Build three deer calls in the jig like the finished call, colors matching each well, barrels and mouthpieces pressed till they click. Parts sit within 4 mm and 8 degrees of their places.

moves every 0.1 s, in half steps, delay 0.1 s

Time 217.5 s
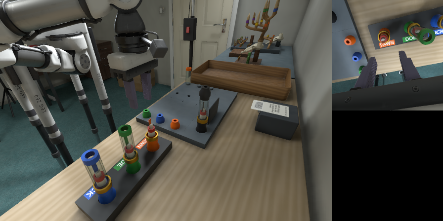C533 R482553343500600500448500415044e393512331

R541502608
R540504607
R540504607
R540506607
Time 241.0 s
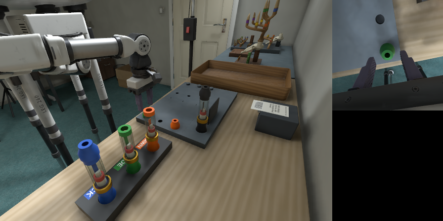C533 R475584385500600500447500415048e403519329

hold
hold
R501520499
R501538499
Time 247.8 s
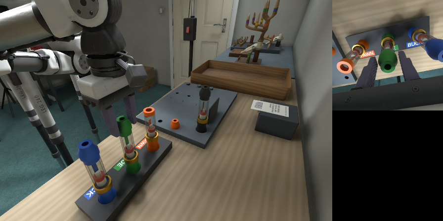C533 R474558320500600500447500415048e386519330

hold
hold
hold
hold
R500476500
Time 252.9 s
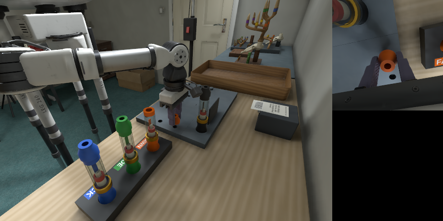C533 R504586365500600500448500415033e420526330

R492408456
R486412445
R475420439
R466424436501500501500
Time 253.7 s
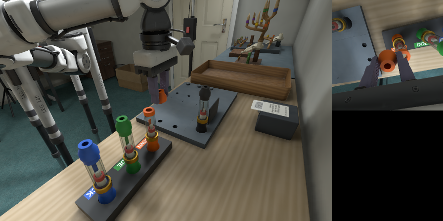C533 R492552342500600501448501415033e405513331

R467510481
R483528491e479508498
R494524497
hold
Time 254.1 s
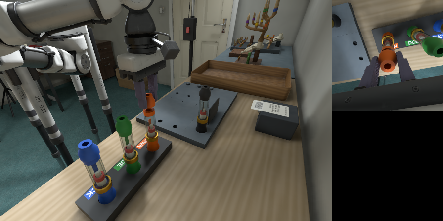C533 R486554339499600501448500415033e398514331

hold
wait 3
R501500501
hold
R501500501
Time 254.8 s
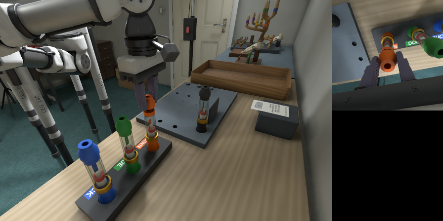C533 R486555339499600501448500415033e397514331

hold
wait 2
R499504501
R499508501
R500510500
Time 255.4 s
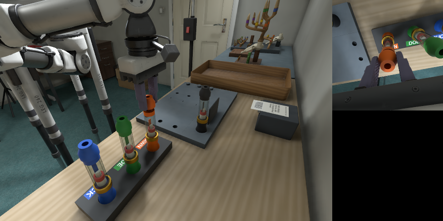C533 R486555339499600501448500415033e397514331

R500510500
R500512500
R500516500
R500520500
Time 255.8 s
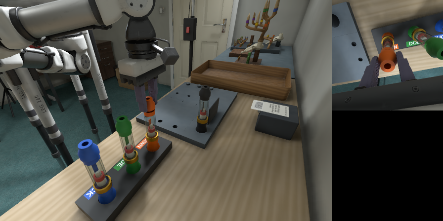C533 R486556339500600501448500415033e397515330

R500524497
R500528497
R501530499
R501534499
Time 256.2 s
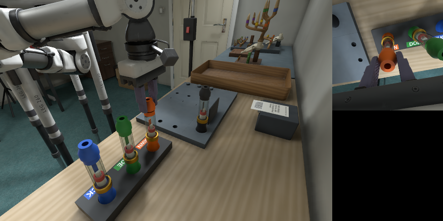C533 R486557339500600500448501415033e397515330

R500538497
R499536499
R500540500
R503504497501500501500
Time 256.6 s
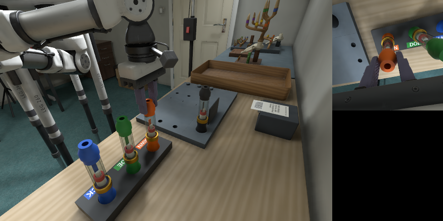C533 R486558339501600500448500415033e397516330

hold
hold
hold
hold
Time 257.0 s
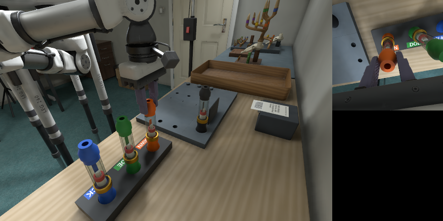C533 R486558339500600501448501415033e397516330

hold
R500500500
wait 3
R500502500500500500515
hold
hold
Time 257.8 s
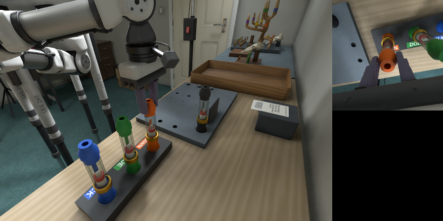C533 R486558339500600501448501415033e397516330

hold
hold
hold
hold
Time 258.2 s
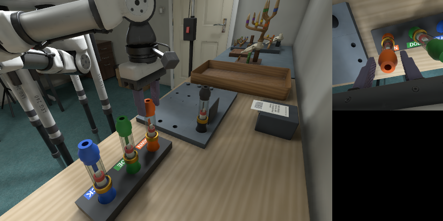C533 R486558339500600501448501415048e397516330

hold
R500476500
R497454500
R488442508
R477442516
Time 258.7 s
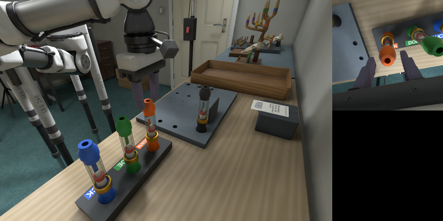C533 R486552339500600501448501415048e397514331

R456450529
R436462542
R428474546
R431484543
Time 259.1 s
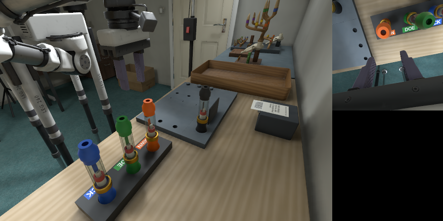C533 R475542346500600501448501415048e390509333

R449504533e453500510
R468520521
R484518512
hold
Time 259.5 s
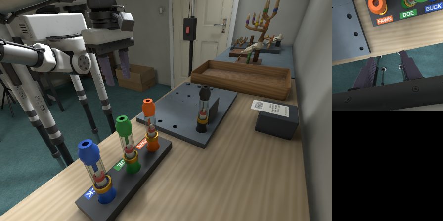C533 R465543352500600501448501415048e380509335

hold
hold
hold
hold
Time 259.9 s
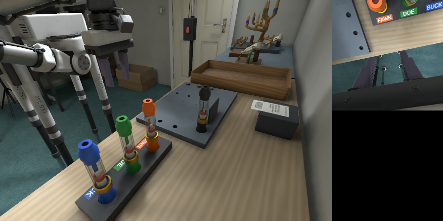C533 R465543352500600501448501415048e379510335

hold
hold
hold
hold
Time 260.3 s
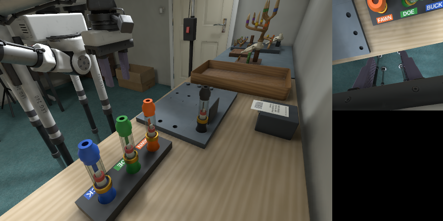C533 R465543352500600501448501415048e379510335

done
